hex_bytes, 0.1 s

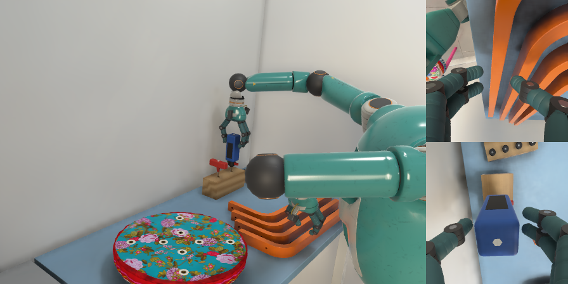R 112 465 1525, 0 100 1, 79 0 -61, 62, tips 0 -40 145, 12 39 147, -12 39 147. L 324 587 1098, 28 89 36, -78 -1 62, 33, tips 0 26 145, 12 -25 147, -12 -25 147. Base. Camera 663, 2 30 95, 100 -7 0

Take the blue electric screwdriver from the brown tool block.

8007FC8B78008008009538008108008007EF8008007EF800800800800800800800BB2800800800800800800800800800800800800
